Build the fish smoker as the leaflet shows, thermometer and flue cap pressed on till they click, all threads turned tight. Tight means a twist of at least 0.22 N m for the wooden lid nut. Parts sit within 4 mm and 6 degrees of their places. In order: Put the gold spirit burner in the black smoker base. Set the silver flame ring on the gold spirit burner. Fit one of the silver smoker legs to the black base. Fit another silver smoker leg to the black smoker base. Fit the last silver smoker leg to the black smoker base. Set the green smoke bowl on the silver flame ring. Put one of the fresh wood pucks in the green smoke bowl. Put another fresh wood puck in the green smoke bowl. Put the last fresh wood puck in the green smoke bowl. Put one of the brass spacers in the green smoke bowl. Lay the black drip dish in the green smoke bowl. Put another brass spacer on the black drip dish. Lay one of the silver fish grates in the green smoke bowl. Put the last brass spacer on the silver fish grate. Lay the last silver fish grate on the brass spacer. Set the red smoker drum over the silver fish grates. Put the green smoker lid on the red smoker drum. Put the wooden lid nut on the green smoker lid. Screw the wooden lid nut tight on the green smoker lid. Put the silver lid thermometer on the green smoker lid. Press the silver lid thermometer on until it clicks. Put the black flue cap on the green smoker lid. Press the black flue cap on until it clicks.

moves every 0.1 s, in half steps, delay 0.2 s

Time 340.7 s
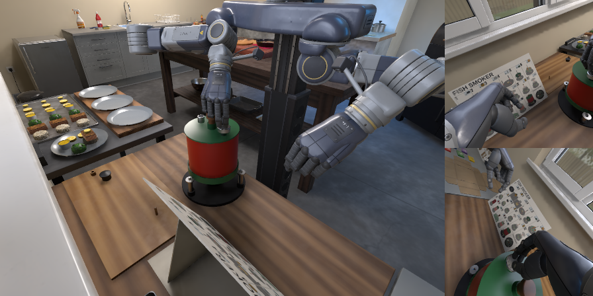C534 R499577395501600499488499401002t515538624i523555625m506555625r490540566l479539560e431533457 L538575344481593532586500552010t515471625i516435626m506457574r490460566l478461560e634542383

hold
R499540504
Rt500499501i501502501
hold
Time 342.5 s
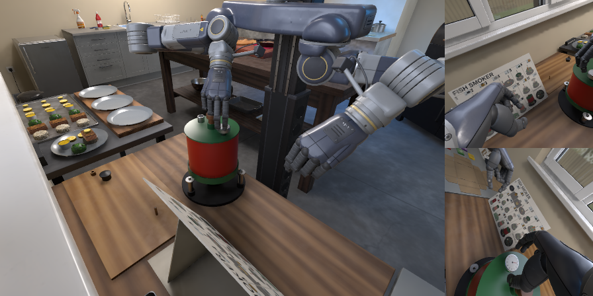C534 R499575395500600502488502401055t515512624i524582625m506582625r490540566l479539560e432532456 L538575344481593532586500552010t515471625i516435626m506457574r490460566l478461560e634542384

R499522501497500500500t500502500i500499500
R497540503t500505500i500496500m500496500e497518503
R499528504t500506500i500495500m500495500e497510503
Rt500505500i500495500m500495500
Rt500504500i500495500m500495500
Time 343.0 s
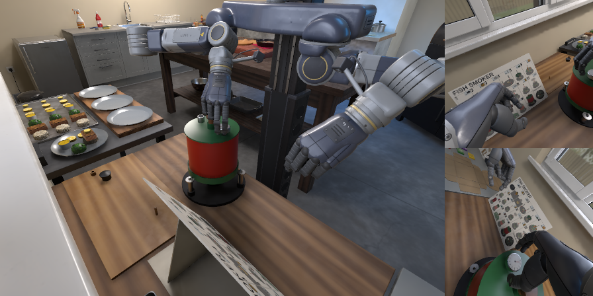C534 R499580395500600501488501401052t515513624i524580625m506581625r490540566l479539560e432534457 L538575344481593532586500552010t515471625i516435626m506457574r490460566l478461560e634542384

Rt500503500i500495500m500495500
Rt500503500i500495500m500495500
R500500503t500503500i500495500m500495500
Rt500504500i500495500m500495500
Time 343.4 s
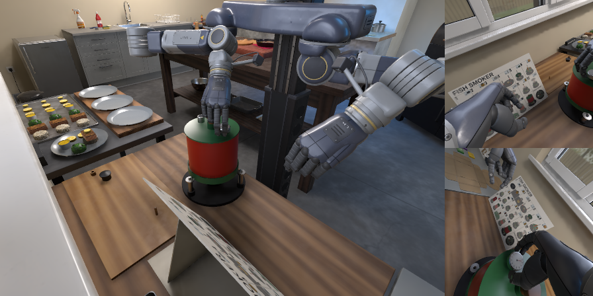C534 R499581395500600501488501401040t515519624i524573625m506574625r490540566l479539560e432534457 L538575344481593532586500552010t515471625i516435626m506457574r490460566l478461560e634542384

Rt500499500i499500500m500495500
Rt500501500i499499500m500499500
Rt500507499i499496499m500498499r500500499l500500499
Rt501514498i500493499m500495498r500500497l500500497
Rl501500497
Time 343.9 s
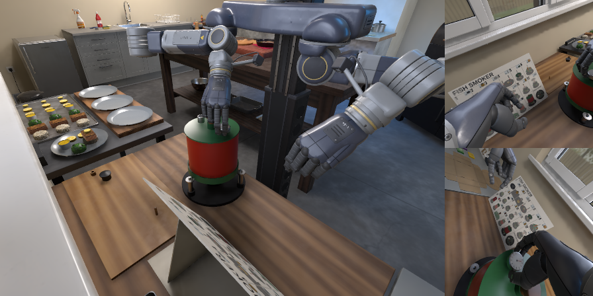C534 R499581395500600501488501401035t515519624i523570626m506569626r490540566l479539560e432534457 L538575344481593532586500552010t515471625i516435626m506457574r490460566l478461560e634542384

Rt501513498i499493499m500494498r500500497
Ri499492498r500500497l501501498
Rl500500498
Rt501513497m500493498r500500497l500500498
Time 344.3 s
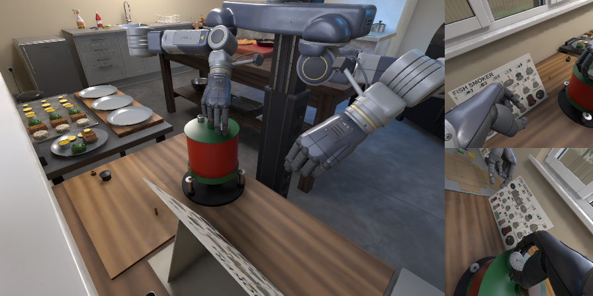C534 R499581395500600501488501401032t515521624i524570626m506569625r490540563l479539557e432534457 L538575344481593532586500552010t515471625i516435626m506457574r490460566l478461560e634542384

Rt501514497l500500498
Rr500501497l500501498
Rt501515497i499492498l500501498
Rr500501498l500501498
Rt501516497r500501498
R500496503l500501499
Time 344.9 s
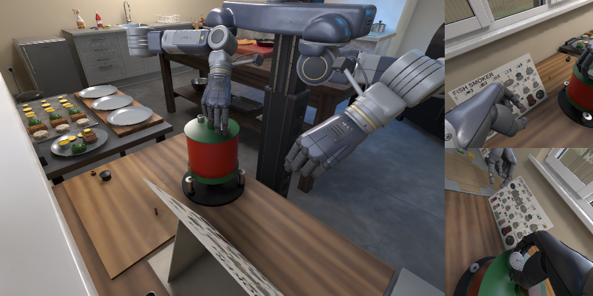C534 R499581395500600501488501401032t515521624i524569625m506568625r490541558l479541552e432534457 L538575344481593532586500552010t515471625i516435626m506457574r490460566l478461560e634542384

R500494503t501516496i499491498r499501499
R500494503t501516496m499492497r499501499
Rt501517496r500502499
Ri498490498
Rm500492497
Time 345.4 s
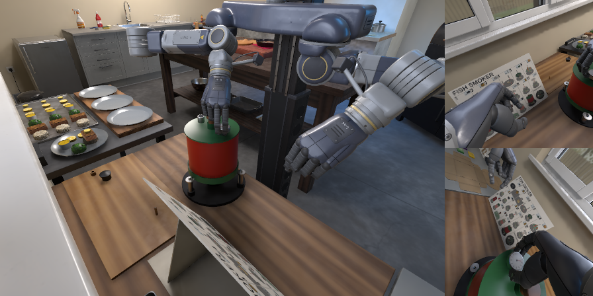C534 R499581395500600501488501401032t515522624i525569626m506568625r490543556l478542551e432534457 L538575344481593532586500552010t515471625i516435626m506457574r490460566l478461560e634542384

R500498503
hold
hold
hold
R500498503
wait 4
Rt500508499i499496499m500497499
Rt500499500i500501500m500501500
Rt500498500i500502500m500502500
Rt500498500i500503500m500503500
Rt500498500i500503500m500503500
Rt500498500
Rt500500499i500502500m500502500r500499502l500499501
Rt500501500r500496504l500500503
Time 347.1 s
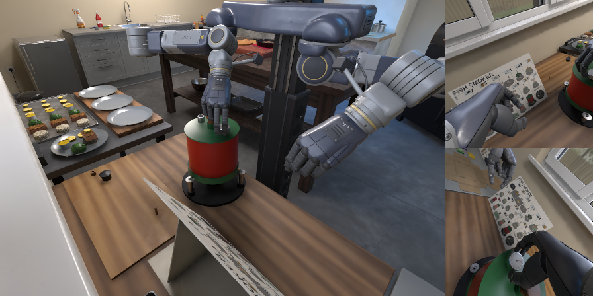C534 R499581395500600501488501401039t515518625i524573626m506572625r490543556l478542551e432534457 L538575344481593532586500552010t515471625i516435626m506457574r490460566l478461560e634542384

Rt500499500i500503500m500504500r500499505l500499504
Rr500499503l501497504
Rr500501504l501498504
Rl501499504
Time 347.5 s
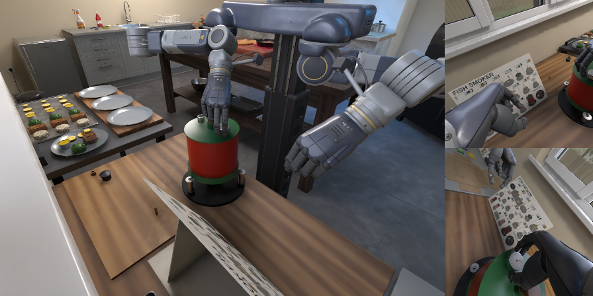C534 R499581395500600501488501401042t515518624i524576626m506575625r490541560l478541555e432534457 L538575344481593532586500552010t515471625i516435626m506457574r490460566l478461560e634542384

Rt500497500i500503500m500503500r499500503
R500496503
Rr500500502
Ri500500499r500500501
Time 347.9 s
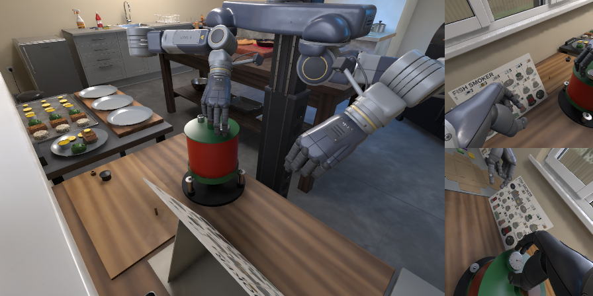C534 R499581395500600501488501401047t515516624i524578626m506578625r490541564l479539559e432534457 L538575344481593532586500552010t515471625i516435626m506457574r490460566l478461560e634542384

Rt500497500i500503500m500503500r500499501
R500500503t500499500i500501500m500501500r500499501
R502488504t500497500i500503500m500503500
R502464504t500499500i499500500m500501500
R500450503t500498500i500502500m500502500
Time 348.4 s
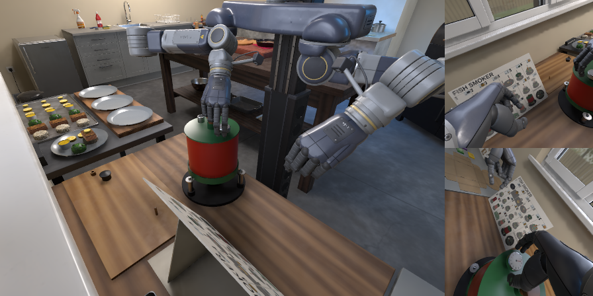C534 R499580395500600501488501401053t515513624i524581626m506581625r490540566l479539559e432534457 L538575344481593532586500552010t515471625i516435626m506457574r490460566l478461560e634542384

R499448504i500501500
R483450506499502499500e495476517
R456454508499506499500
R425466512500508500500
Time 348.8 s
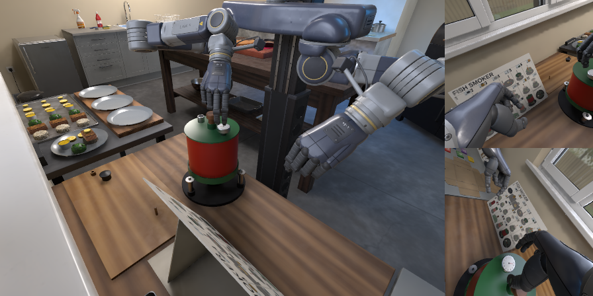C534 R499570395500600500488500401056t515511624i524583626m506583625r490540566l479539559e432530457 L538575344481593532586500552010t515471625i516435626m506457574r490460566l478461560e634542384

R404480514500510500500
R397502515500512500500
R400522515500514500500e472530576
R406540515500514500500e478532576
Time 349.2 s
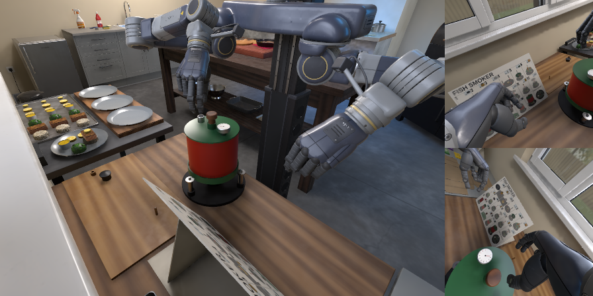C534 R481564397500600500481500402056t515511624i524583626m506583625r490540566l479539559e426530469 L538575344481593532586500552010t515471625i516435626m506457574r490460566l478461560e634542384

R411552515499512501500m500499500
R415558513499512501500
R415562513500512500500
R415564513500512500500
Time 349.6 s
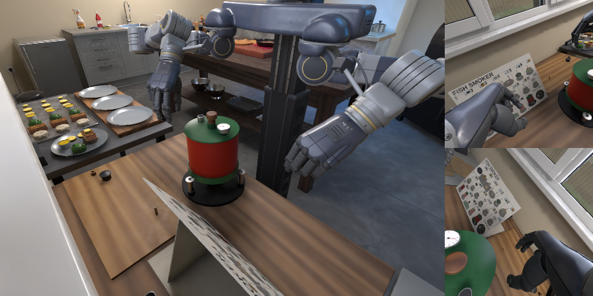C534 R460573400500600500471500404056t515511624i524583626m506582625r490540566l479539559e421538486 L538575344481593532586500552010t515471625i516435626m506457574r490460566l478461560e634542384

R415562513499512501500t500501500i500499500e503540552
R417562515499512501500e505536549
R417562515500512500500e507534542
R417562515500512500500e508534538
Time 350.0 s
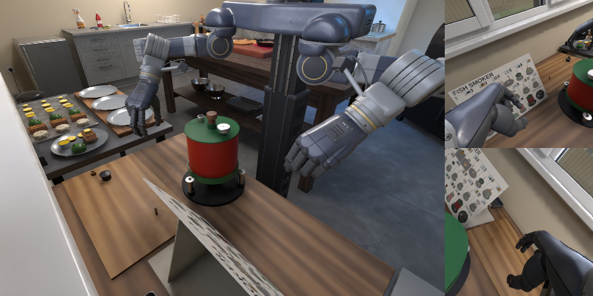C534 R441588403500600500462500407056t515511624i524582626m506582625r490540566l479539559e421549498 L538575344481593532586500552010t515471625i516435626m506457574r490460566l478461560e634542384

R415562513499512501500m500499500e511536527
R415562513499512501500e510534524
R415562513499512501500e510532515
R418562513500512500500e509528511
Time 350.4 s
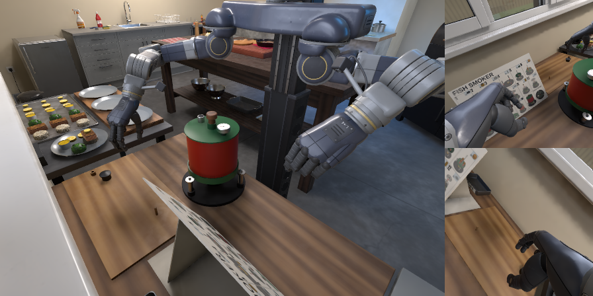C534 R422602406501600500454500411055t515512624i524582626m506582625r490540566l479539559e423557507 L538575344481593532586500552010t515471625i516435626m506457574r490460566l478461560e634542384

R418562513500512500500t500501500i500499500e507524504
R417562512499512501500e507526498
R417562512499512501500e507526493
R428552512499512501500
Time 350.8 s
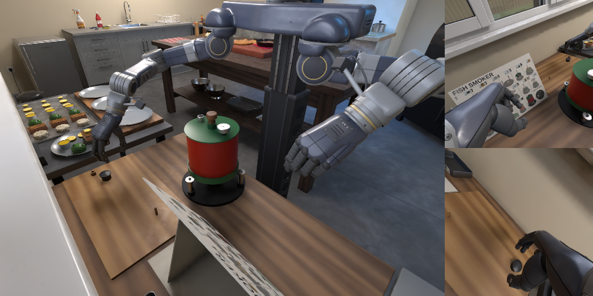C534 R403616408501600500446500416054t515512624i524581626m506581625r490540566l479539559e425563509 L538575344481593532586500552010t515471625i516435626m506457574r490460566l478461560e634542384

R446538510499508501500
R469522506499504501500
R490508504
hold
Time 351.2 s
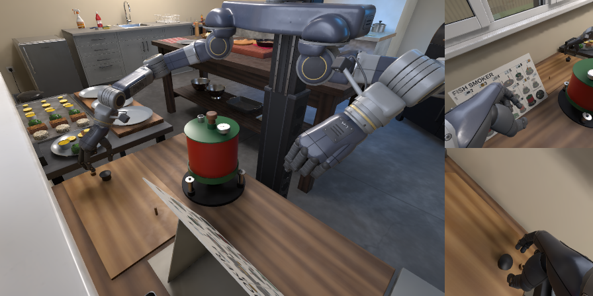C534 R389627411501600499440500420053t515512624i524581626m506581625r490540566l479539559e426568508 L538575344481593532586500552010t515471625i516435626m506457574r490460566l478461560e634542384

R501496501
hold
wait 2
R503498500
hold
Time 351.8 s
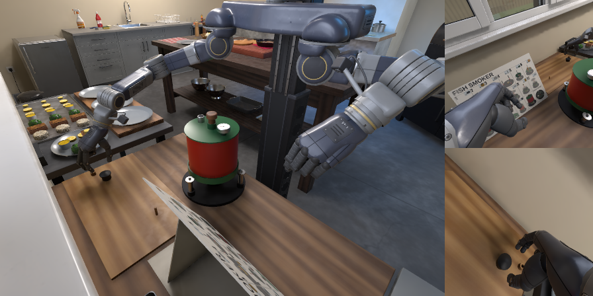C534 R388628411500600499440499420053t515512624i524581626m506581625r490540566l479539559e426568507 L538575344481593532586500552010t515471625i516435626m506457574r490460566l478461560e634542384

hold
R503502500m500499500
R508518494503502500500
R515536490t500503500i500497500m500497500
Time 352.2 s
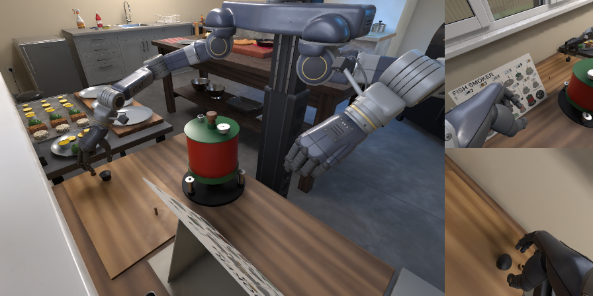C534 R388628410500600499440499420053t515512624i524581626m506581625r490540566l479539559e426568507 L538575344481593532586500552010t515471625i516435626m506457574r490460566l478461560e634542384

R513538493t500505500
R507530498t500503500i500497500m500497500e503510491
R503524500t500502500
R501518501t501507499i500495499m500495499r500500498l500500499
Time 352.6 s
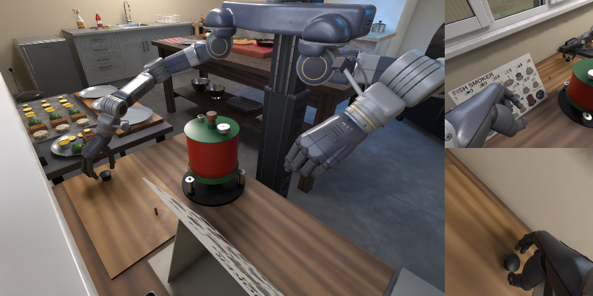C534 R391635408500600500439500421047t515516624i524578626m506578625r490540566l479539559e427571505 L538575344481593532586500552010t515471625i516435626m506457574r490460566l478461560e634542384

R500514503t500504500i500495500m500495500r500500501l500500501
R500508503t500504500i500495500m500495500r500500501l500500501
Rt500503500i500496500m500496500r500500501
Rt500503500i500495500m500495500
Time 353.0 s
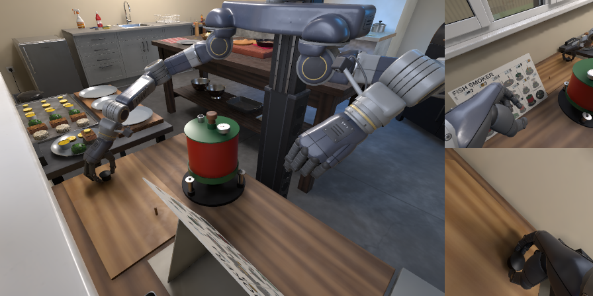C534 R391639408500600500439500421037t515520624i524573625m506573625r490540566l479539559e428573504 L538575344481593532586500552010t515471625i516435626m506457574r490460566l478461560e634542384

Rt500503500i500495500m500495500
Rt500503500i500495500m500495500
Rt500504500i500495500m500495500
Rt500499500i500501500m500498500
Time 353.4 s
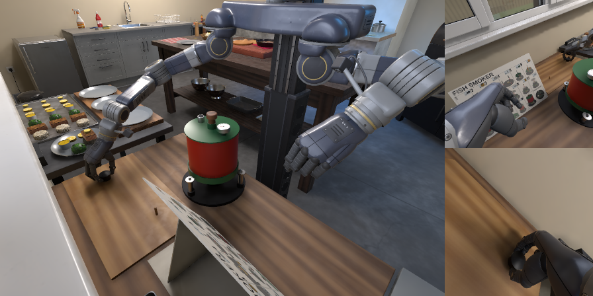C534 R391639408500600500439500421029t515523624i524568625m506567625r490540566l478539560e428573504 L538575344481593532586500552010t515471625i516435626m506457574r490460566l478461560e634542384

Rt500506499i499497499m500498499r500500499l500500499
Rt501513497i499494498m500496498r500500497l501500497
Rt501518496i499491498m500493497
Rr500500497l501501497
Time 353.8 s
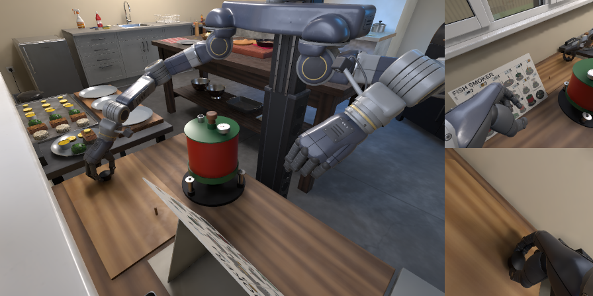C534 R391639408500600500439500421027t515524624i524567625m506565625r490540566l478539559e428573504 L538575344481593532586500552010t515471625i516435626m506457574r490460566l478461560e634542384

R501488501t501516496i499490498m500492497r500500497l501501497
R501470501500498500500r500500497
R516448504r500500497l500500498
R541430509500498500500r500500497l500500498e492472526
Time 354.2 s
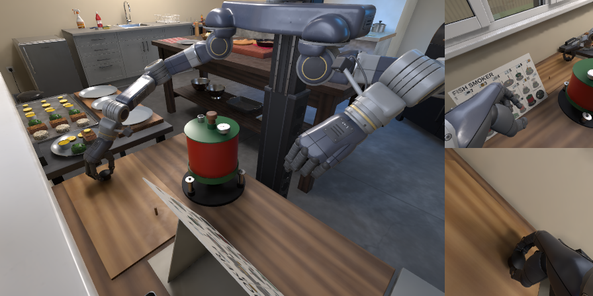C534 R391637408500600500439500420024t515526624i524566626m506565625r490540562l479540555e428573504 L538575344481593532586500552010t515471625i516435626m506457574r490460566l478461560e634542384

R563424513500496500500e492468528
R575424514500494500500r500501498l500501498e495472528
R581426514e496474521
R581426514500496500500e495472514
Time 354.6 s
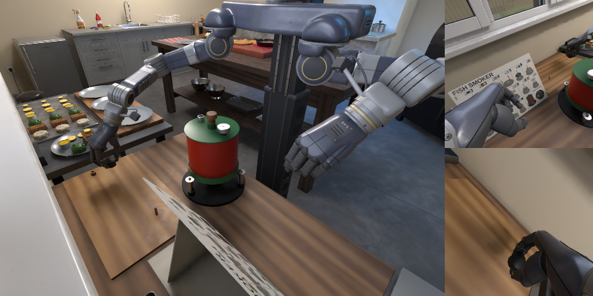C534 R401622410500600500441500419024t515526624i524566626m506565625r490540559l479540553e426567509 L538575344481593532586500552010t515471625i516435626m506457574r490460566l478461560e634542384

R581426514501494499500t502516496r500501499l500501499e492466509
R581426514501494499500
R581426514
R581426514501496499500r499501499
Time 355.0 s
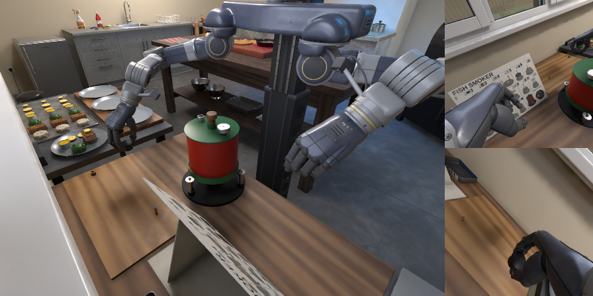C534 R419606413499600500445500417024t515526624i524566626m506565625r490541557l478541551e425561513 L538575344481593532586500552010t515471625i516435626m506457574r490460566l478461560e634542384

R581426514501494499500e488458483
R581426514499494499500e490454479
R584426514499494499500
R584428514501494499500
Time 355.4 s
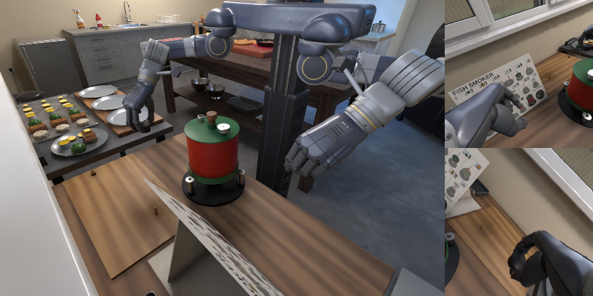C534 R437589415499600500447500415024t515526624i524566626m506565625r490542556l478542551e423553511 L538575344481593532586500552010t515471625i516435626m506457574r490460566l478461560e634542384

R588436509501494499500
R596448506501494499500e495448429
R602468503e499446417
R606492499500496500500
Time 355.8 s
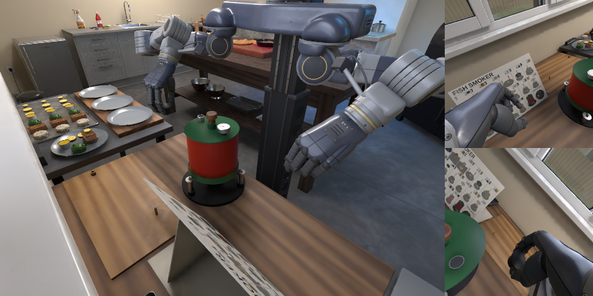C534 R456575417500600500451500413024t515526624i524566626m506565625r490542556l478542551e421543503 L538575344481593532586500552010t515471625i516435626m506457574r490460566l478461560e634542384

R595508496500494500500
R572512494
R544508498
R517502502
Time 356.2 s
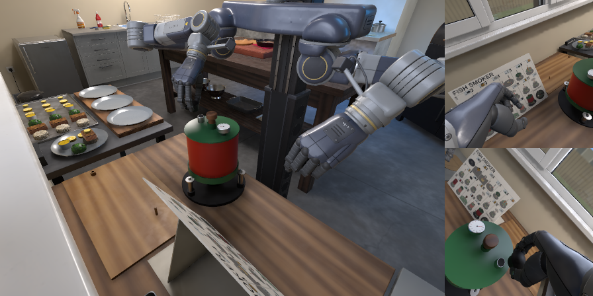C534 R477574416499600500454500411024t515526624i524566626m506565625r490542556l478542551e422534482 L538575344481593532586500552010t515471625i516435626m506457574r490460566l478461560e634542384

hold
hold
hold
hold
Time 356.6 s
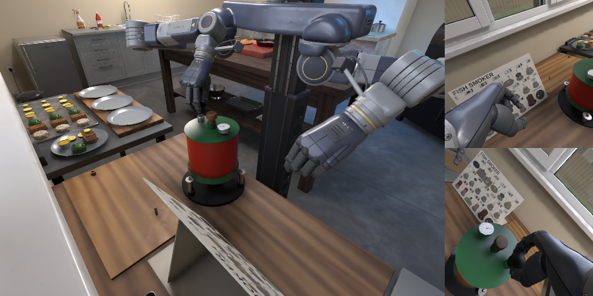C534 R481574416499600500454500411024t515526624i524566626m506565625r490542556l478542551e424533475 L538575344481593532586500552010t515471625i516435626m506457574r490460566l478461560e634542384

R501500501
R500504503499498499500
R500508503496498499500
R499510504494500500500
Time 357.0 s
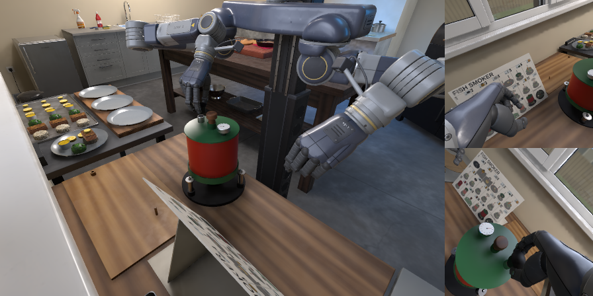C534 R481574416500600500454500411024t515526624i524566626m506565625r490542556l478542551e424533475 L538575344481593532586500552010t515471625i516435626m506457574r490460566l478461560e634542384

R500512506
R502512504497500500500
R501508501
R500508503e499498504
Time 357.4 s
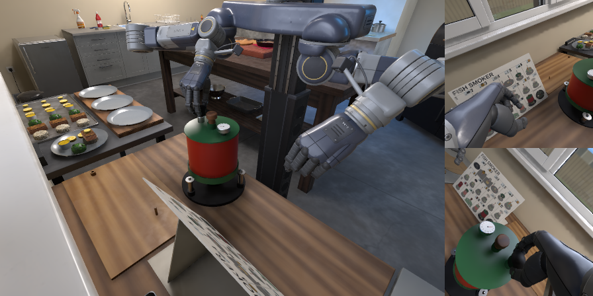C534 R481577416500600497455498411024t515526624i524566626m506565625r490542556l478542551e423535477 L538575344481593532586500552010t515471625i516435626m506457574r490460566l478461560e634542384

R500508503
R500508503
R502510504
R502510504t503516496i498490497r500501499
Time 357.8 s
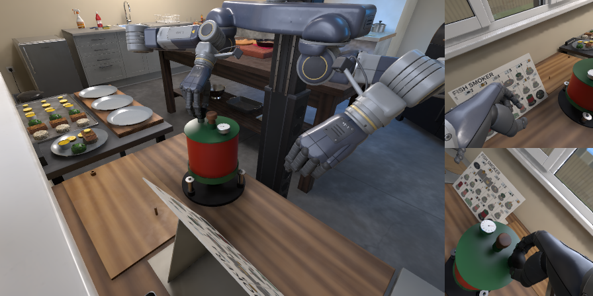C534 R481579416500600496455497411024t515526624i524566626m506565625r490542556l478542551e423535477 L538575344481593532586500552010t515471625i516435626m506457574r490460566l478461560e634542384

R500508503
R500508503
R500510503
R500508503
